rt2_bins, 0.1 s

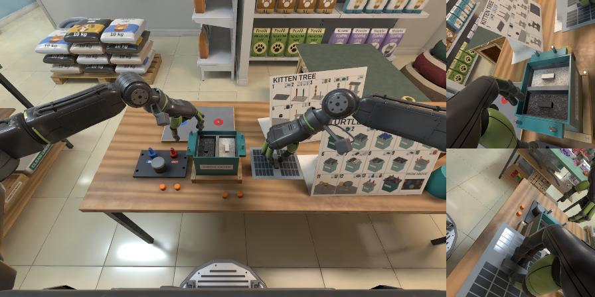R 421 -158 208, -1 0 -100, 0 100 0, 10, tips 15 33 125, 24 59 126, 7 59 126, -10 41 59, -22 40 54. L 523 113 219, 0 1 -100, -58 81 1, 66, tips 15 -6 124, 24 -87 125, 6 -88 125, -10 -40 66, -21 -39 60. Base. Head 0 52. Camera 99 -1 677, 61 0 -79, 0 -100 0

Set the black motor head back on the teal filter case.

0 134 138 128 128 128 128 255 128 128 128 128 128 128 128 128 128 128 128 128 128 128 128 127 137 124 128 128 143 80 128 128 128 128 128 128 128 128 128 128 128 128 128 128 128 128 128 128 128 128
